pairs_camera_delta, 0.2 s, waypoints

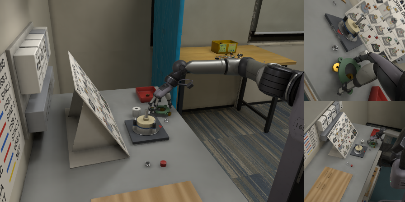R 42 35 1142, -3 90 43, -87 19 -46, 81, tips 12 -11 103, 20 86 105, 5 90 105, -8 33 55. Base. Camera 546, 4 -90 -43

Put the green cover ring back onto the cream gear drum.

position x=+0 y=+0 z=+0 grip=-5 thumb thumb_x=+0 thumb_y=+5 thumb_z=+1 index index_x=+0 index_y=-4 index_z=+0 middle middle_x=+0 middle_y=-6 middle_z=+0 ring ring_x=+0 ring_y=+0 ring_z=+0 | base forward=+0 left=+0 turn_left=+0.0
